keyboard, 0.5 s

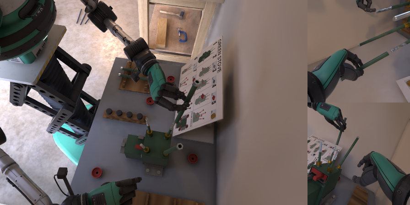R -53 653 88, 66 64 39, 69 -72 3, 20, tips 15 23 124, 15 71 125, 7 43 74, -10 40 66, -21 39 60. L 99 498 283, 92 25 -31, 28 15 95, 9, tips 16 -35 124, 24 -59 126, 6 -59 125, -10 -42 56, -22 -41 51. Base. Camera 883, 2 87 49, 100 -2 0

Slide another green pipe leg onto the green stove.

L> a4 f6 w2 x9
